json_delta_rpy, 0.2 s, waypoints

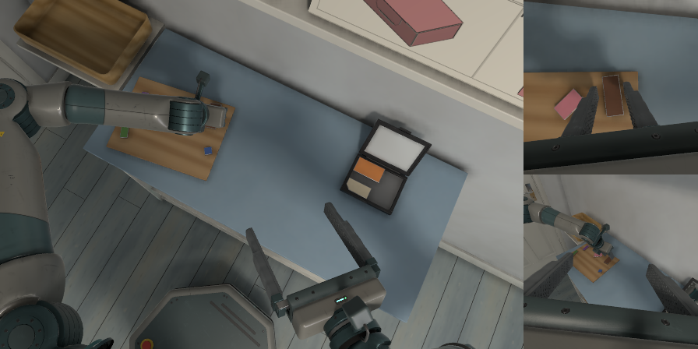R 467 41 411, 39 81 -45, 85 -50 -17, 128. L 629 419 45, 41 22 -89, 48 -88 0, 44. Base. Camera 368 23 1045, 20 17 -97, 64 -77 0

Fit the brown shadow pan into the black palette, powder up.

{"right": {"position": {"x": 0.0, "y": -0.8, "z": 0.0}, "rotation": {"roll": 0.1, "pitch": -0.1, "yaw": 0.0}}, "left": {"position": {"x": 0.6, "y": -1.9, "z": 0.6}, "rotation": {"roll": 0.0, "pitch": 0.0, "yaw": -0.5}}, "base": {"forward": -0.3, "left": 0.0, "turn_left": 0.0}}
